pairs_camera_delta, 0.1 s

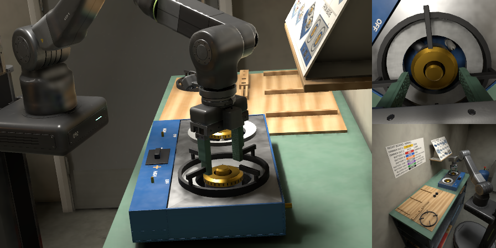R 71 72 1200, 8 94 33, 74 -28 61, 74. Base. Camera 1416, -8 -94 -34

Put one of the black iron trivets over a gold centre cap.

position x=+0 y=+4 z=+1 grip=+36 | base forward=+0 left=+0 turn_left=+0.0
